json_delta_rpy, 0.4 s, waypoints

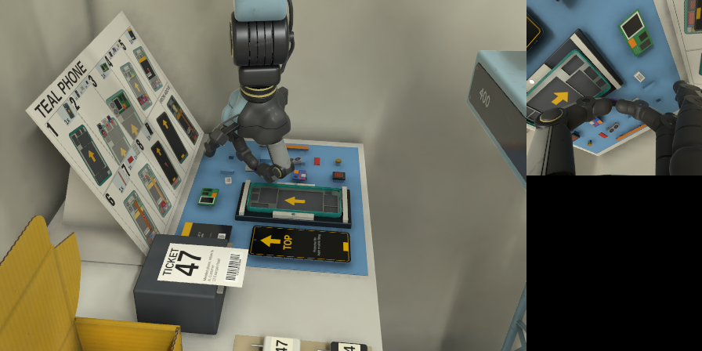R 463 -277 42, 0 -21 -98, 69 -71 15, 5, tips 0 -16 158, 30 100 174, 0 12 160, -30 100 174. Camera 475 609 618, -2 -83 -55, -100 1 2

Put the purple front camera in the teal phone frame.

{"arm": {"position": {"x": 0.1, "y": 12.3, "z": 1.0}, "rotation": {"roll": -0.5, "pitch": 0.0, "yaw": -16.8}, "grip": 0.00, "thumb": {"thumb_x": 0.0, "thumb_y": 3.6, "thumb_z": -1.9}, "index": {"index_x": 0.0, "index_y": -0.3, "index_z": 0.2}, "middle": {"middle_x": 0.0, "middle_y": -5.3, "middle_z": -2.5}, "ring": {"ring_x": 0.0, "ring_y": -0.2, "ring_z": 0.1}}}
